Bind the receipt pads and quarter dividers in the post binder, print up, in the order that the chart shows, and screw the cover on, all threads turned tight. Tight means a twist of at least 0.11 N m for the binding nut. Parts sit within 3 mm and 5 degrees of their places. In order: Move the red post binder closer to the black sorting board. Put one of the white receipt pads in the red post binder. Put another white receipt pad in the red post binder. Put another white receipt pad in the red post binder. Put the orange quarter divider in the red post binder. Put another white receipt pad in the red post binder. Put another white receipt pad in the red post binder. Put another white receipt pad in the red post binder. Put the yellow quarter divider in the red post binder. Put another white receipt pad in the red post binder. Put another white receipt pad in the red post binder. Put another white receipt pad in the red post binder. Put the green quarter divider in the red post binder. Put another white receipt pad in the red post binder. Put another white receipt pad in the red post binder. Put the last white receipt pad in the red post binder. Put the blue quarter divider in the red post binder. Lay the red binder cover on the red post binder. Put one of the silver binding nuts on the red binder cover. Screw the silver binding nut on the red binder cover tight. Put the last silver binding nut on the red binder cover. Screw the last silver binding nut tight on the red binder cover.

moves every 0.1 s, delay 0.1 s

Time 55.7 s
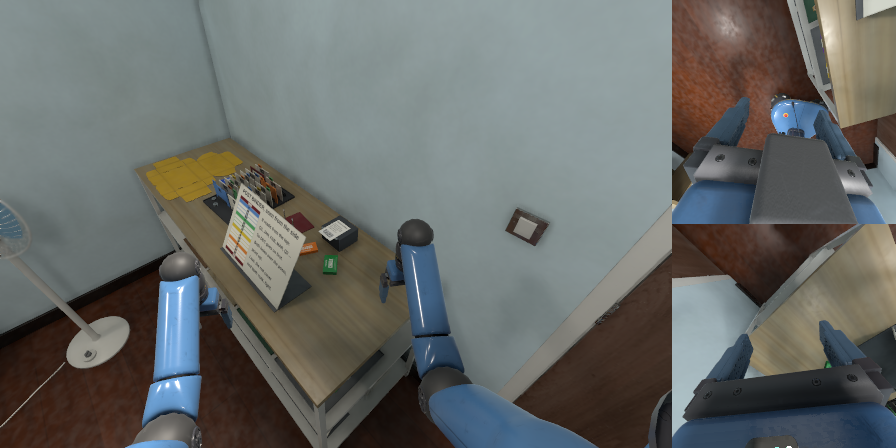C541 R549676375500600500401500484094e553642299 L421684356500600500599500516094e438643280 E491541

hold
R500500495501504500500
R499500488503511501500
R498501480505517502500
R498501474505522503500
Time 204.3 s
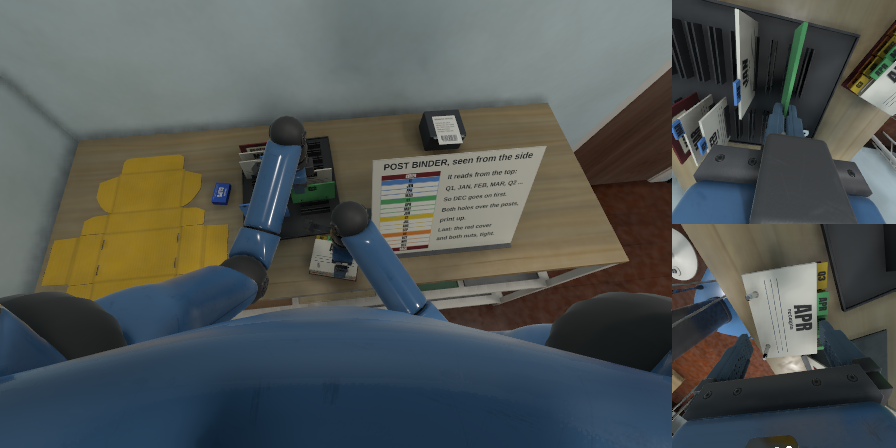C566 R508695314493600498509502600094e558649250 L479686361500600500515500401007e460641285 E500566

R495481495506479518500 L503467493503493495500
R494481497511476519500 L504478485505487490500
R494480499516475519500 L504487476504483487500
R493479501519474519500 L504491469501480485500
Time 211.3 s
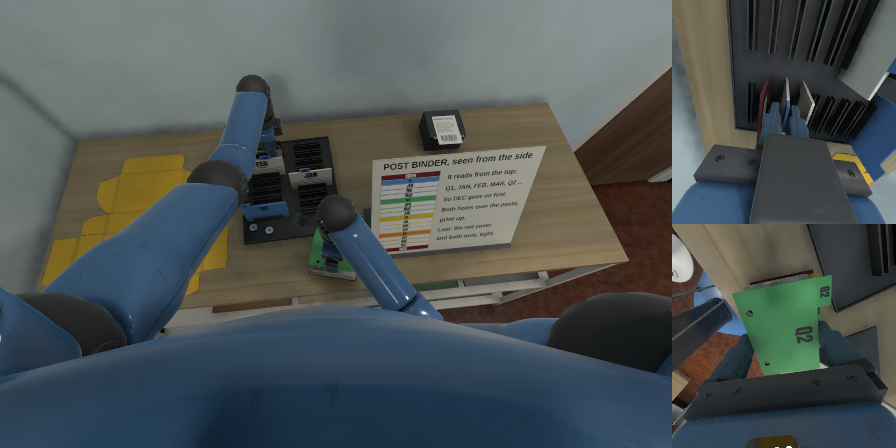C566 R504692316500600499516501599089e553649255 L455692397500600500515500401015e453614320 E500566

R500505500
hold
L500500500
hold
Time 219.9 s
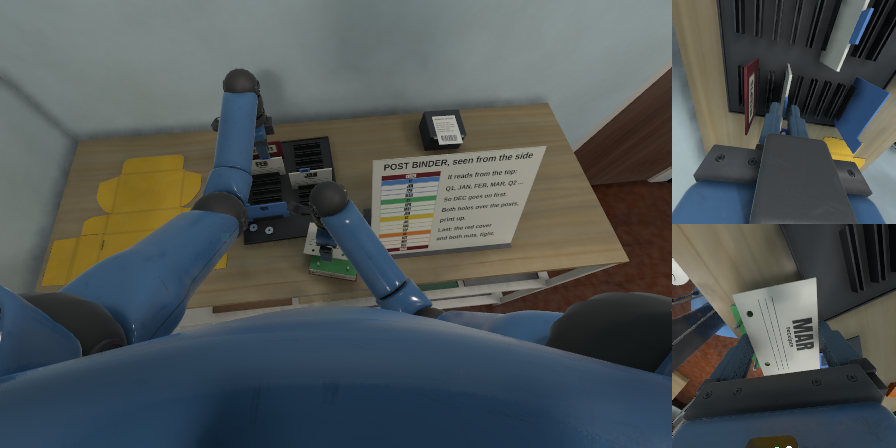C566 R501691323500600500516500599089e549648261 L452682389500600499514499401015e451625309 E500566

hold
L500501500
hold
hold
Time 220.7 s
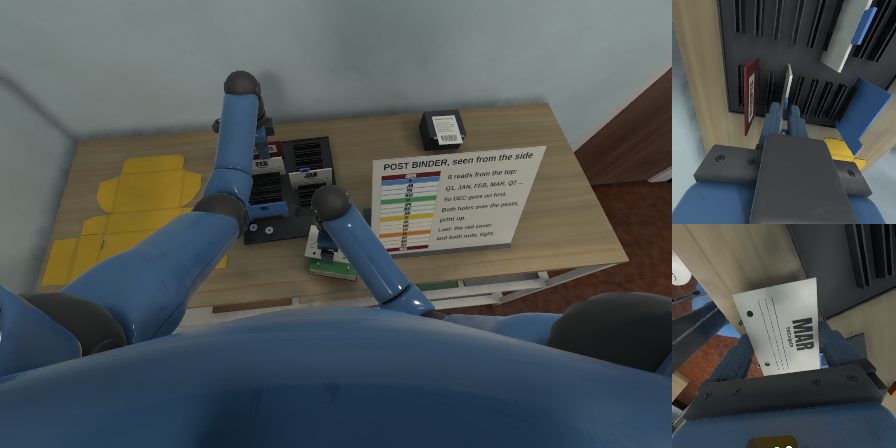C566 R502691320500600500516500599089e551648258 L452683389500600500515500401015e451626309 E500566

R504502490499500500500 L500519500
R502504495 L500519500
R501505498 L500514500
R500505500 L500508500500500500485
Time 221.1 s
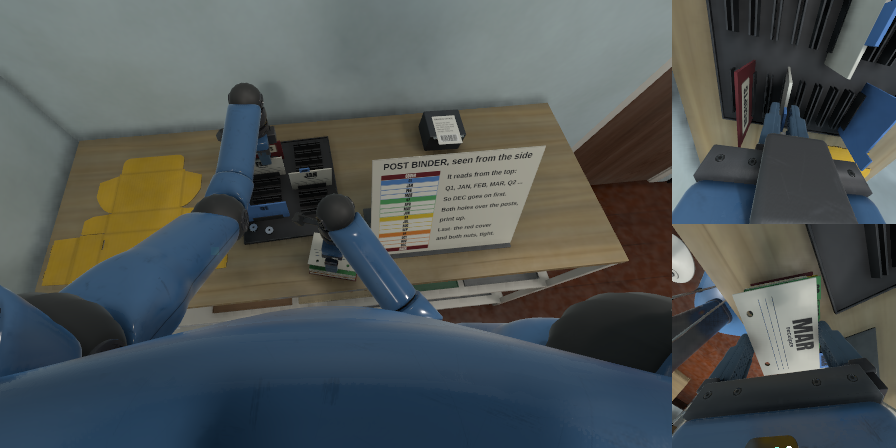C566 R504691316499600499515501599089e553649255 L452690389500600500515500401015e451626309 E500566

R500505500
R501504500 L500500500
R501503500
hold
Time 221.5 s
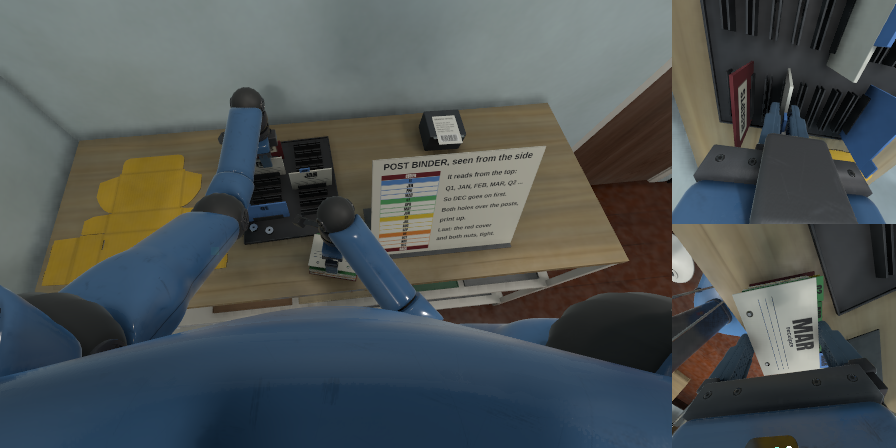C566 R504694316499600499516501599089e553649255 L452693389500600500515500401010e451625309 E500566

hold
hold
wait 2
R500505500
R500510500
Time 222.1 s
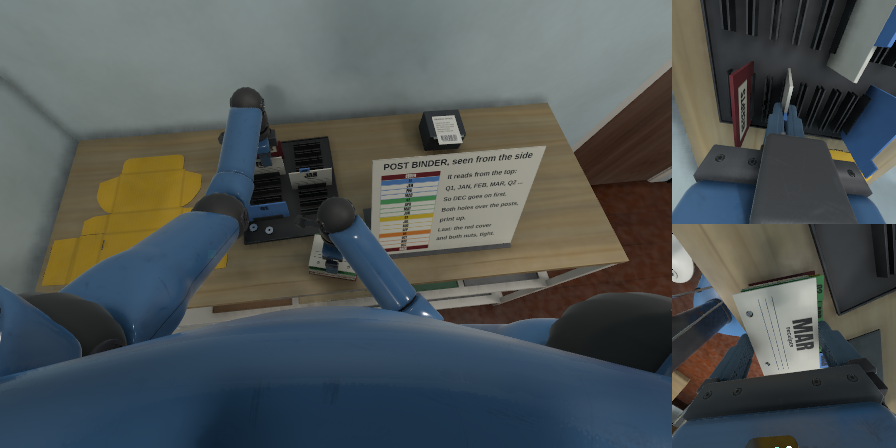C566 R504694316499600499516501599089e554649255 L452693389500600500515500401007e451625309 E500566

R500511500
R500511500501499501510
R501507500
hold
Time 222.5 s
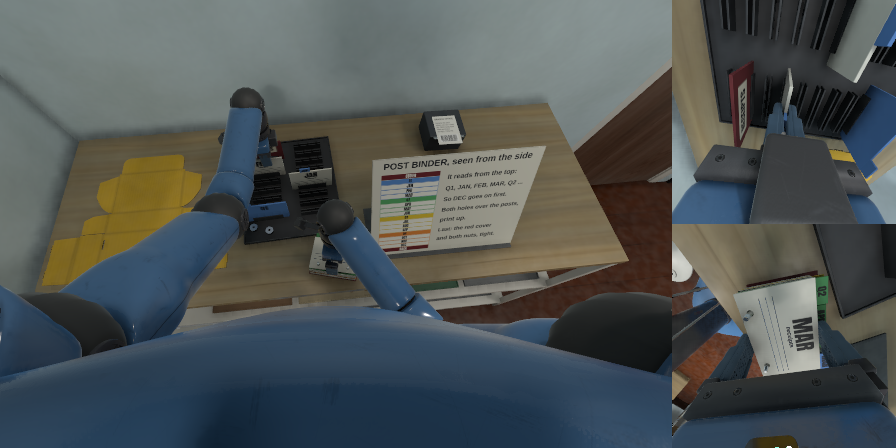C566 R504698316500600499515501599089e554649254 L452693389500600500515500401007e451625309 E500566

hold
hold
hold
L500499500
R500495500 L500495500
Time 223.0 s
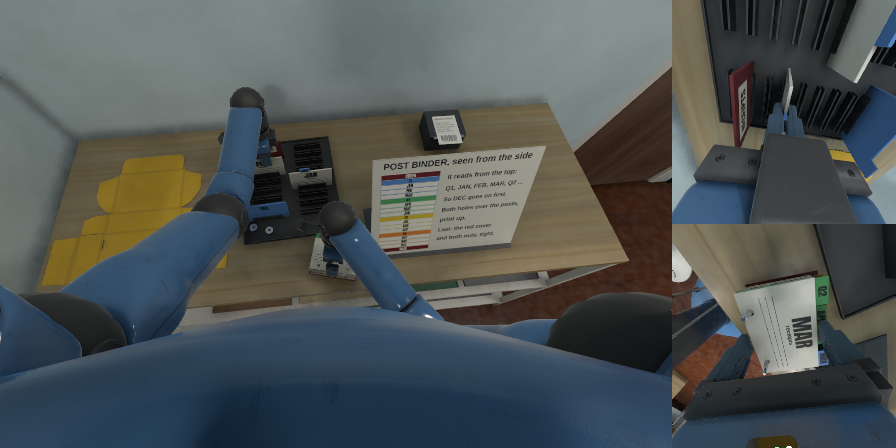C566 R504699316499600499515501599094e554649254 L452693389500600500515500401007e451625309 E500566

R499490500 L500489500
R498487499501494503500 L500481499
R497487498503487507500 L500474499
R496486498504482510500 L500466500
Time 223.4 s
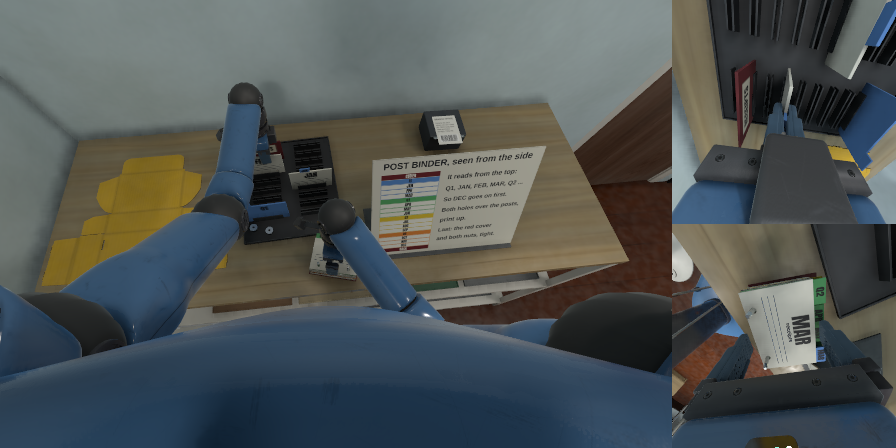C566 R504695316497600500511500599094e554649254 L452689389500600500515500401007e451626309 E500566

R495486497505479512500 L502461499501499499500
R493486496506477513500 L508464494507496493500
R493486496508475513500 L515471486513492486500
R492486497510473514500 L521476478516489481500
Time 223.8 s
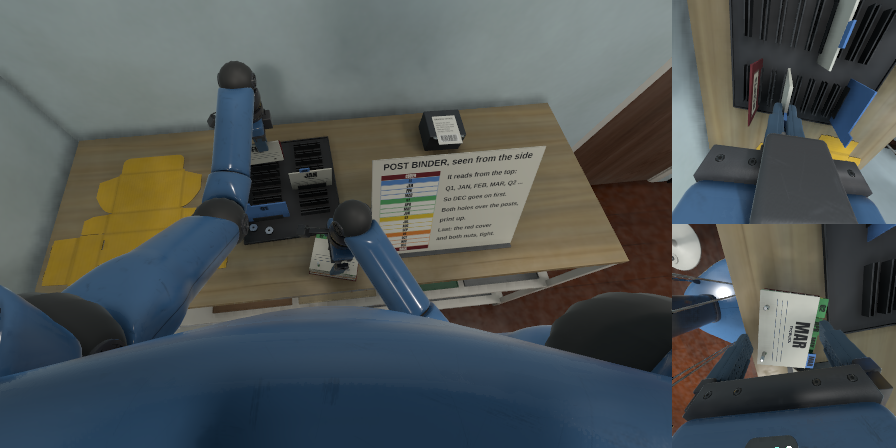C566 R501689314479598504481492598094e558649248 L453673388504600505518505402007e451628306 E500566

R492486497512472514500 L525478471516487476500
R492486497515472513500 L528481463511485472500
R493485498518471512500 L530485455504483470500
R493485500521471510500 L530491447492483470500
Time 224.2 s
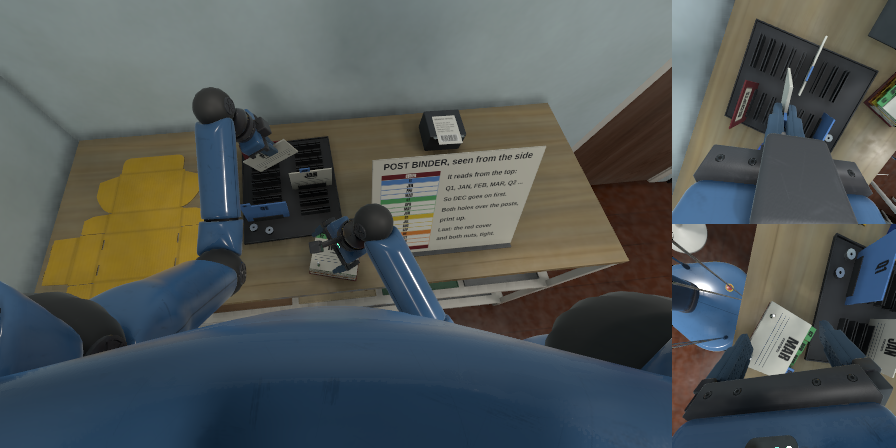C566 R498683313457590508447468578094e562649242 L464663376533590530540516410007e449641285 E500566

R493486501523472509500 L529496440481484472500
R493486501524474508500 L526501438474484476500
R494486501525476507500 L523505438470484481500
R494486501524479506500 L520508443471482486500
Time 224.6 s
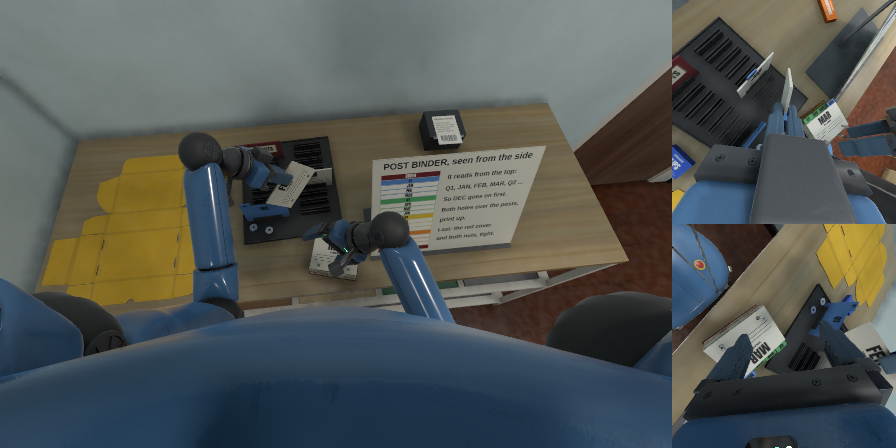C566 R495676314440579515428439534094e565648235 L476661351559577524562476425007e449648264 E500566

R494487502522484506500 L516510450473480489500
R494490504519490505500 L512511460477480492500
R494493505515495505500 L509510470482483495500
R493499504508498503500 L505506483490490498500
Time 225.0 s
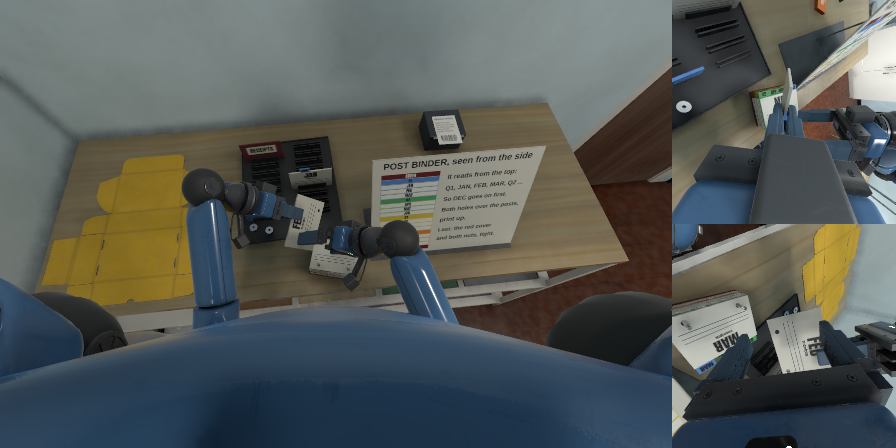C566 R492671315429567523430429494094e567647230 L483665329567573513572441462007e451649247 E500566

R493504503
hold
R499501501
hold
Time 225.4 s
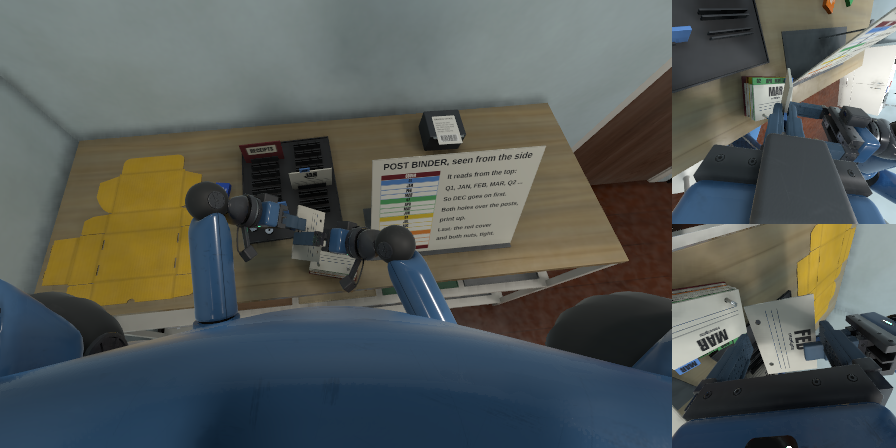C566 R490671316427563526432427487094e568647230 L484666325567573512573437474007e451649242 E500566

hold
hold
hold
R497502502499500501500
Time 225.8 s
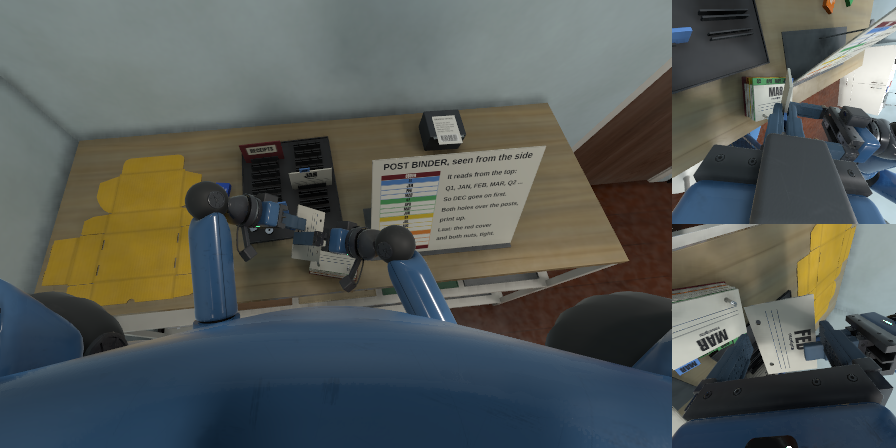C566 R490671316427563526432427487094e568647230 L484666325567573512573437474007e451649242 E500566

R494504503499499501500 L500500500
R492506503
R492507502500500500460
R495504501500500500460
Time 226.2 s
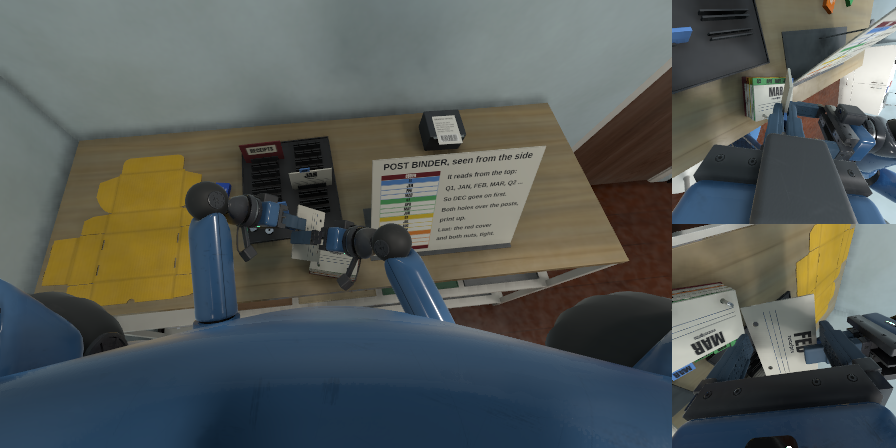C566 R487673317426563525433427487094e567647232 L484666325567573512573437474007e451649242 E500566

R499501501500500500460
hold
R500499500500500500460
R500499500500500500490
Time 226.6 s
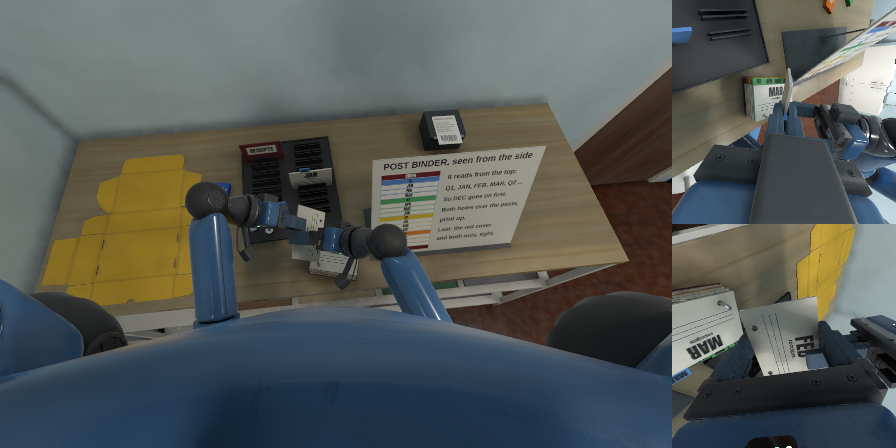C566 R486674317427563525433427488089e567647233 L484666325567573512573437474007e451649242 E500566

R500499500500500500490 L500500500500500500513
R500499500500500500490
hold
hold
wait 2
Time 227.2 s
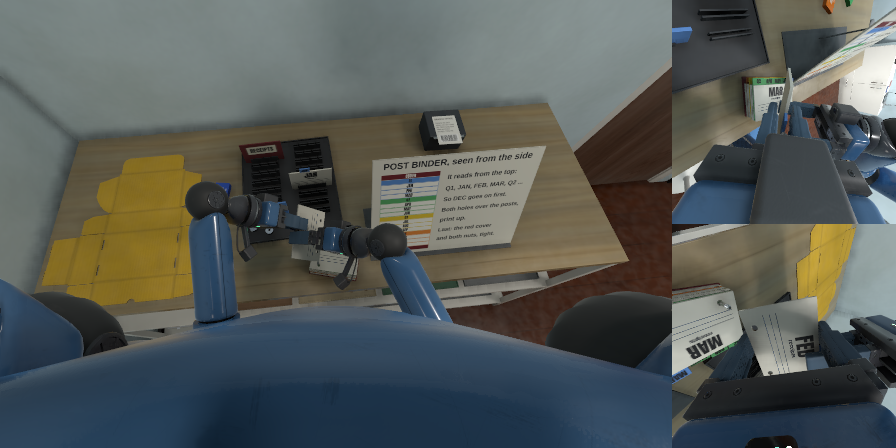C566 R486674317427563525433427488089e567647233 L484666325567573512573437474020e451649242 E500566

L499499500
R501502500 L496496499
R503503500 L493492498
R505504501 L489487498
R506506501499501500500 L487485499500501500500
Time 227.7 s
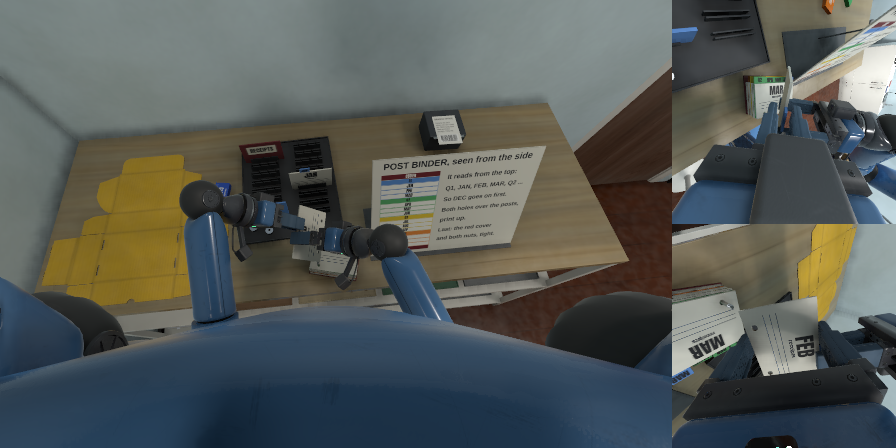C566 R487675317427563525433427488089e567647232 L482664324567573512573437474020e451649242 E500566

R507509502494506498500 L489489506502504503500
R507510504488512496500 L492495515505508506495
R508511506483517495500 L496501523507511509500
R509512506480521494500 L500506529508514511500
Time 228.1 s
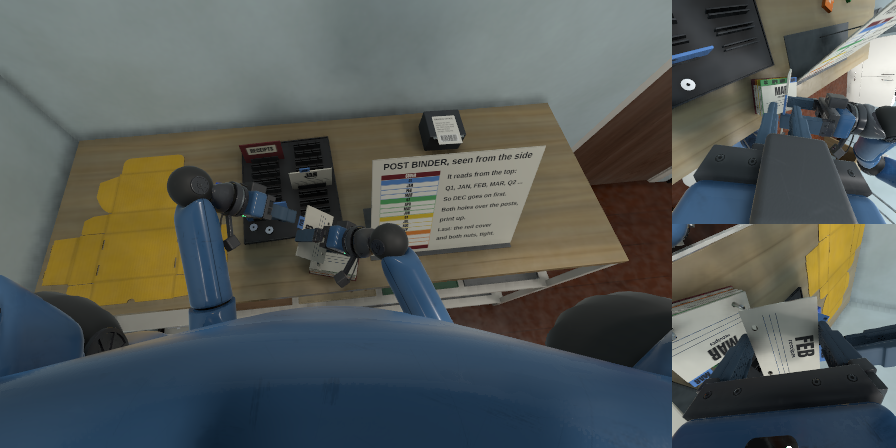C566 R490679319432569526430429506089e567648233 L477660329564576511574443464020e451649249 E500566

R509512505478524493500 L502511532508517513500
R509511505478526492500 L503514534508519515500
R510511504478528491500 L503516535508520516500
R510510503479529490500 L504516536508521516500
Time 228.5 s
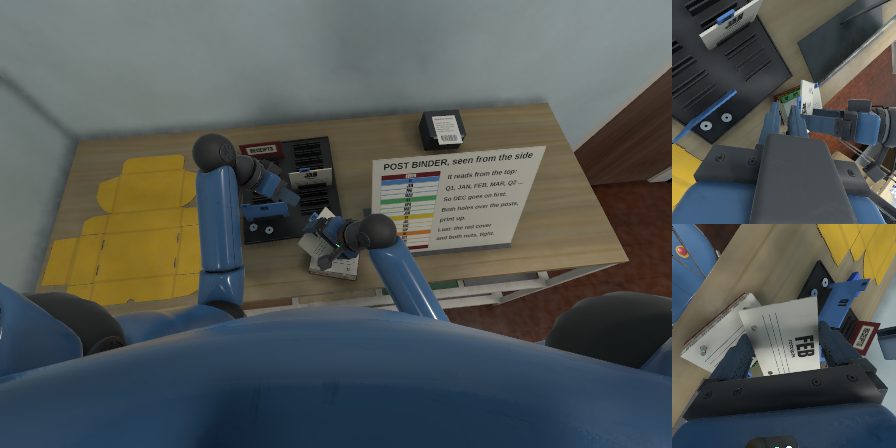C566 R494684321450584523434446553089e564649239 L478666343549587505571464439015e450648265 E500566

R508508503481530489500 L504517537507522516500
R508507503482531489500 L503517537506523516500
R507506502483531489500 L503517536505522516500
R506505502485531489500 L503516535504521516500
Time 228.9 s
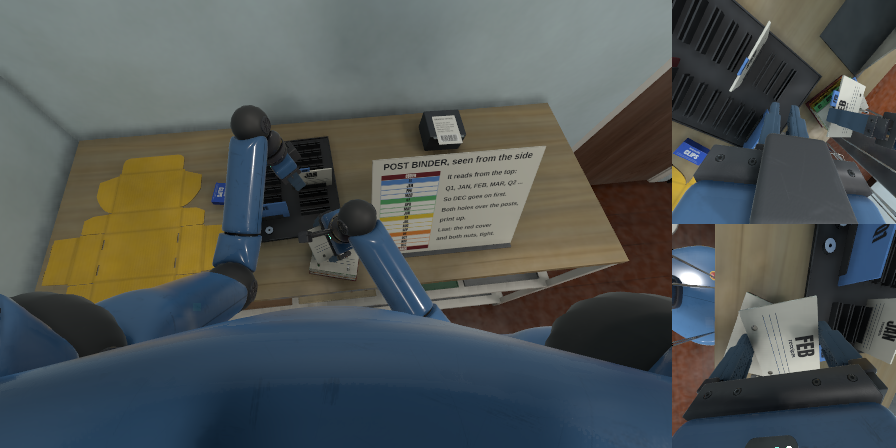C566 R498688322474595514462476589089e558649248 L480673359527596500551486415015e454643281 E500566

R505505502488530489500 L502515533504521515500
R504504501490527489500 L501513530503520513500
R503503501492523491500 L501511526502517511500
R502502501495519493500 L501508520501513509500
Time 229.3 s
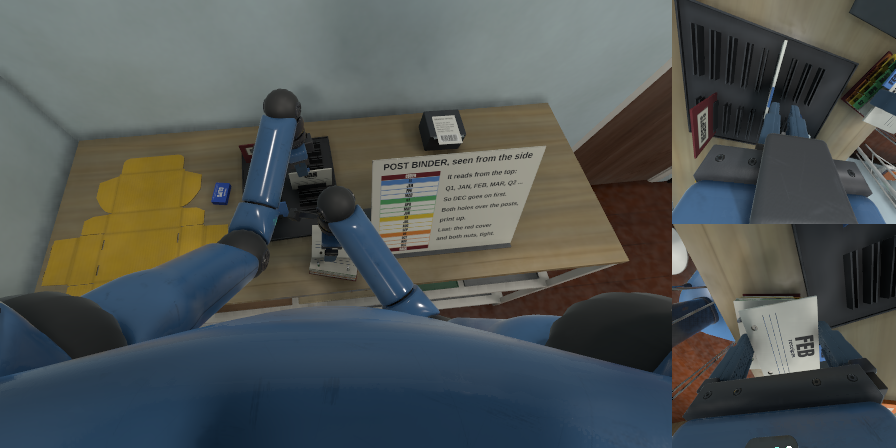C566 R500690323494600504502497600089e551648258 L481680373506600499523498403015e460635295 E500566

R501501500497511495500 L500504511501507505500
R500500499499504498500
hold
hold
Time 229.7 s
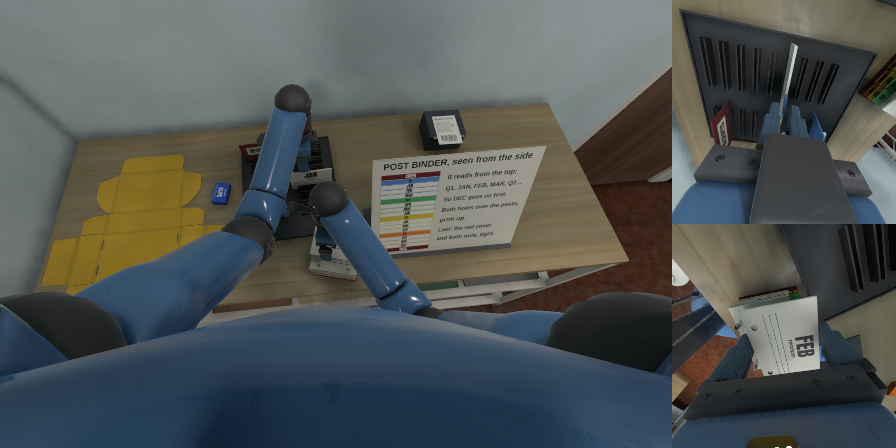C566 R500691323500600500517500599089e548648261 L481682377500600500514500401015e463631300 E500566

hold
hold
R499500494 L500503500
R498500487 L500507500
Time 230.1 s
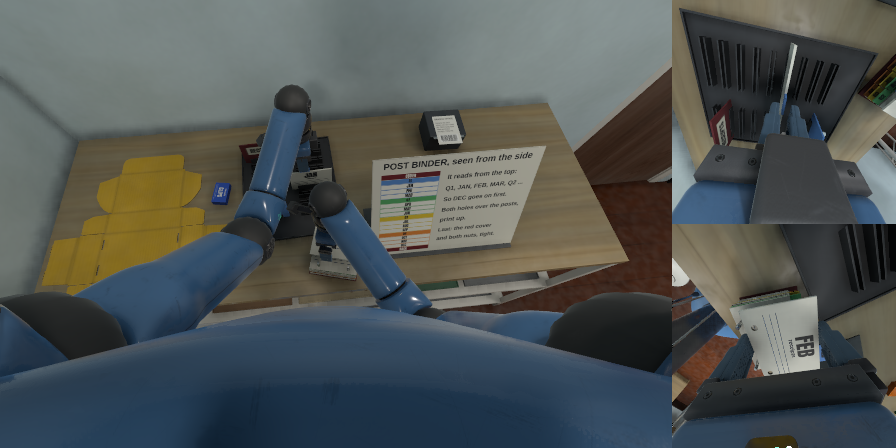C566 R500691323500600500516500599089e549648261 L481681377500600500515500401015e463632300 E500566

R498500485500499500500 L500512499
R498500487 L500516499
R499501491 L500519499
R500503495 L500519500
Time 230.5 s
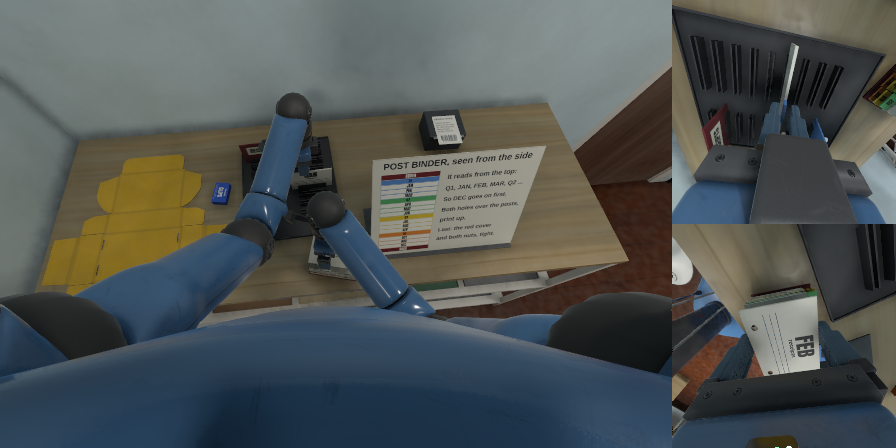C566 R499691317500600500515500599089e550648258 L481688377500600500515500401015e463632300 E500566

R500505498 L500514501
R500506499 L500508501500499500485
R500505500 L500503500
R500504500
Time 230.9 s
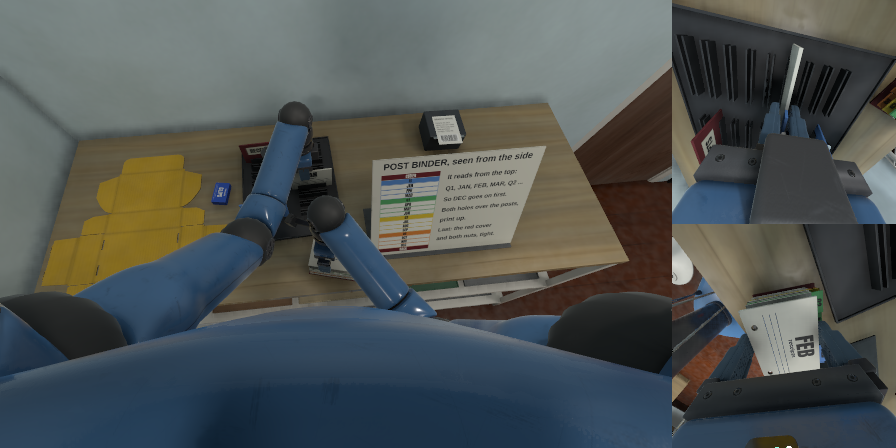C566 R499693316500600500515500599089e551648257 L481693377500600499516499401015e463632300 E500566

R500503500
hold
hold
hold
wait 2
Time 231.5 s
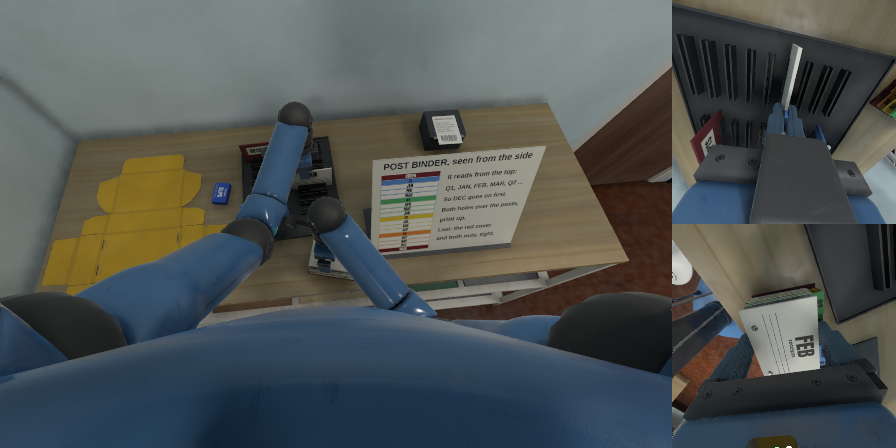C566 R499695316500600500515500599089e551648257 L481693377500600499516500401007e463632300 E500566

R500506500
R500511500500499500510
R500509500
hold
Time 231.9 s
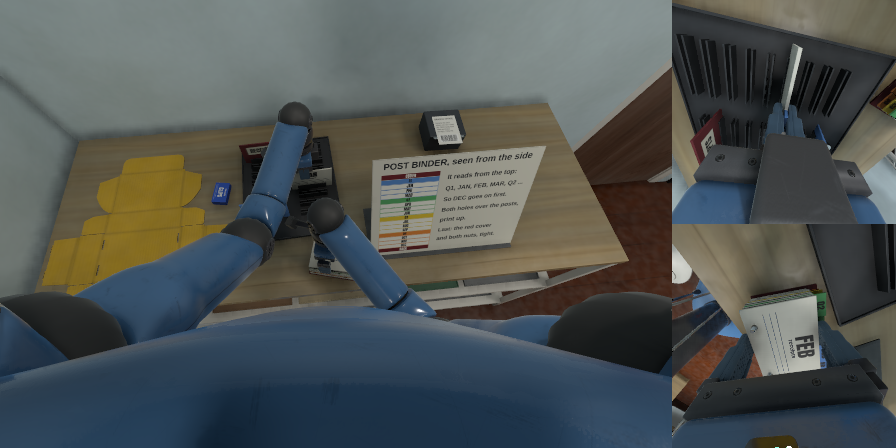C566 R499697317501600500515500599089e551648257 L481693377500600500516500401007e463632300 E500566

hold
hold
R500495500 L500495500
R500490500501499501500 L500489500
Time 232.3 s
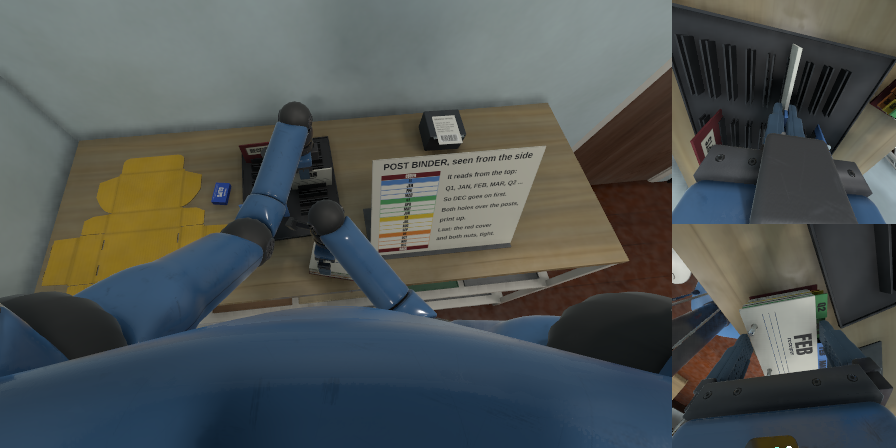C566 R499698316500600500515500599094e551649256 L481693377500600499516499401007e463632300 E500566

R500486501502494505500 L500482500
R501485501504487509500 L500475499
R501484502508482512500 L501466499
R501483503511479514500 L501461498500499499500
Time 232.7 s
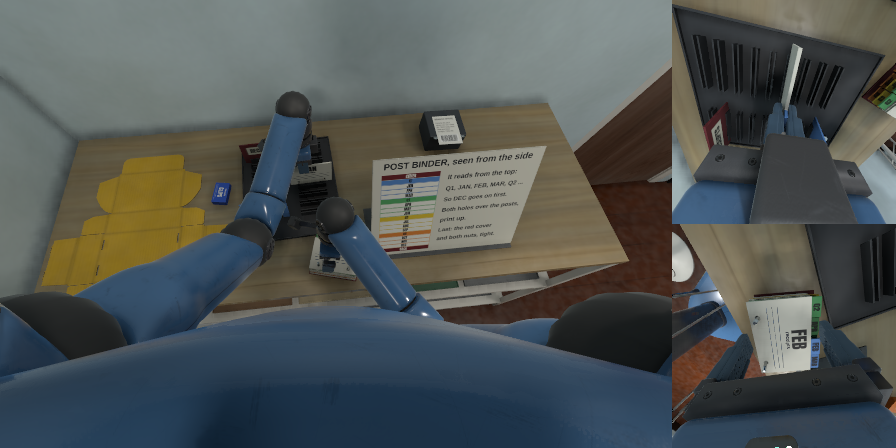C566 R500692317490599504501496600094e554649254 L481684377500600500516500401007e463632300 E500566

R500481504514476516500 L502466489500494496500
R499480504516475517500 L502477477500488492500
R498479503518475517500 L502486467500483488500
R497478503520475516500 L503491460499480485500
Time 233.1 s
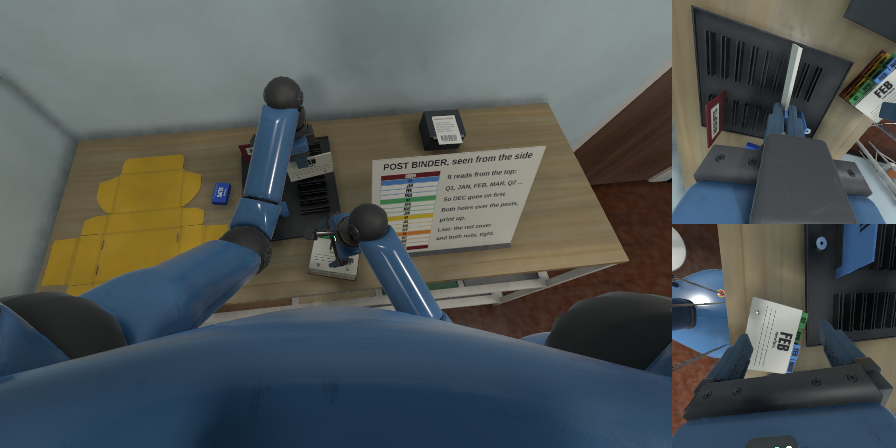C566 R499684319466593515473475593094e561649244 L481672372506600501525499403007e461634296 E500566

R497477503522476515500 L504495455497478484500
R498477503523476515500 L503498452495476483500
R498477503524477514500 L503499451493475482500
R497478503525479512500 L502500450492475481500
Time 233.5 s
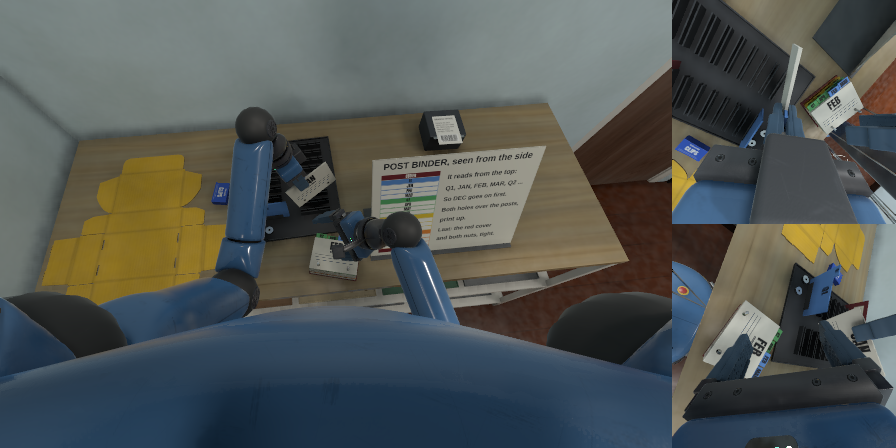C566 R498673320435572525452435559094e565648233 L483668351532595504557485419007e455644279 E500566

R496481502525480508500 L501501451491475481500
R495484502525481505500 L501501452490476482500
R493489503523483500500 L500501455489478483500
R492496504520486494500 L500501459489480484500
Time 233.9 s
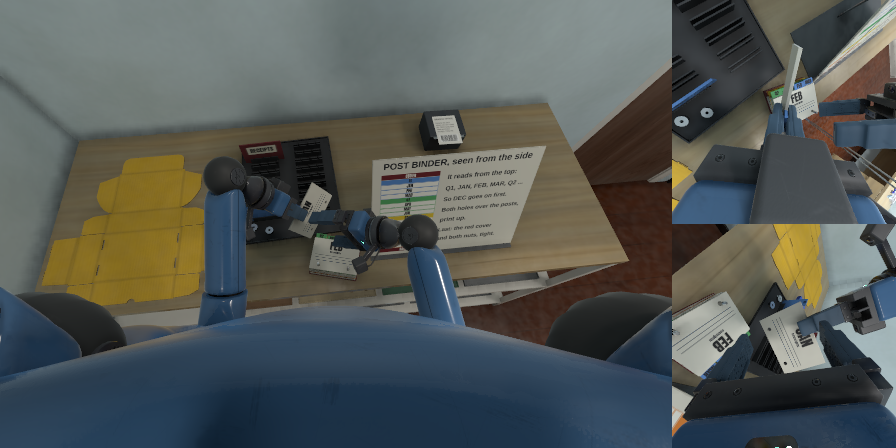C566 R497665321421555527449416521094e564647229 L484668332552585508573461444007e451649254 E500566

R490505505516488487500 L499501466490483486500
R489511507512491484500 L499501474492487489500
R490511506506495489500 L500501486495493493500
R493508504
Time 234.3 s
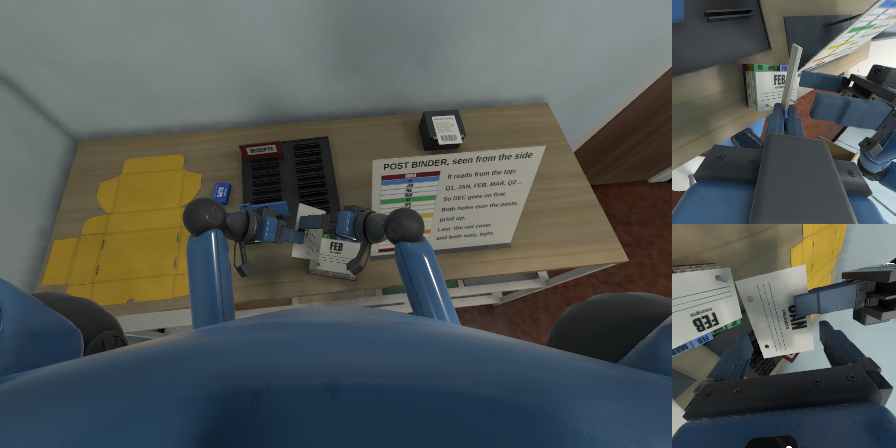C566 R493667324425561526435425489094e563648235 L483669317566574512574439471007e452648234 E500566

R496504502 L500500500
hold
hold
hold
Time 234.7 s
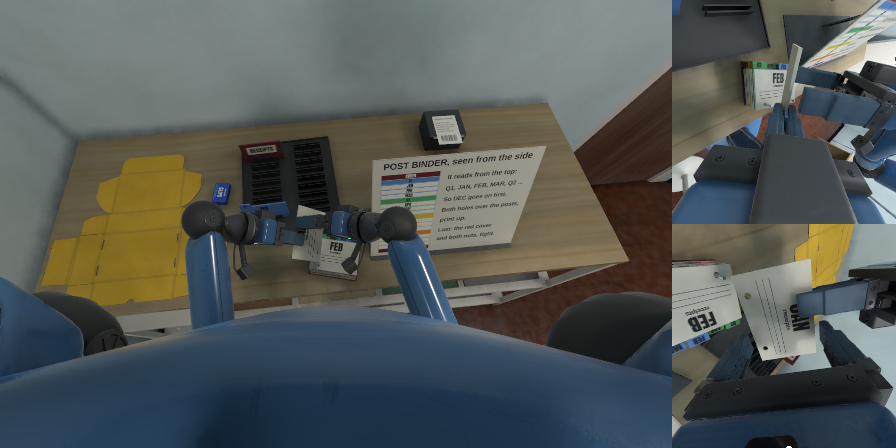C566 R490669324427563526433427488094e563648237 L483669316568573512573437474007e453648232 E500566

hold
hold
R499502501500500499500
R496504501
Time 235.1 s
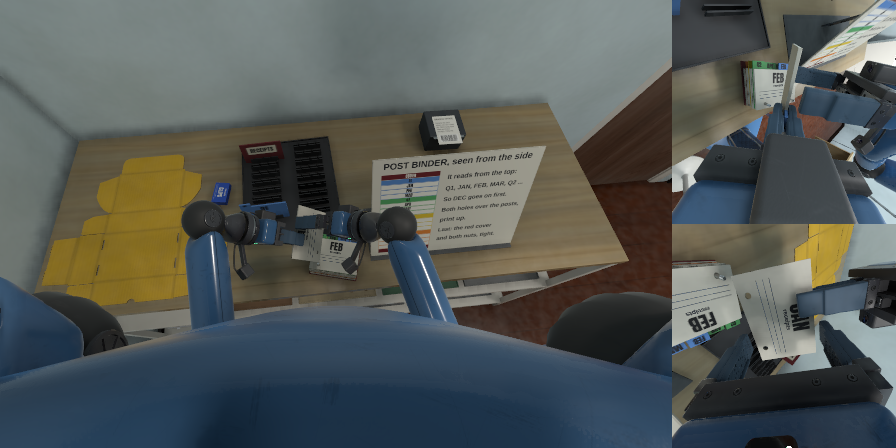C566 R490669325427563526433427488094e563648237 L483669316568573512573437473007e453648233 E500566

R493506502
R492507503500500500460
R495504502500500500460 L500500500500499500500
R499501500500500500460
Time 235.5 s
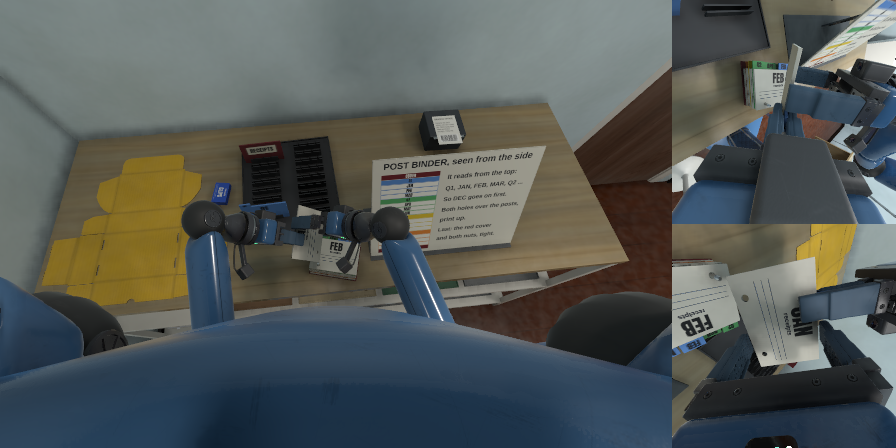C566 R488672326427564526432428488094e563649238 L483669316568573512573437474007e453648233 E500566

R500500500500500500460
R500500500500500500490 L500499500500500500513
R500500500500500500490
R500500500500500500490
hold
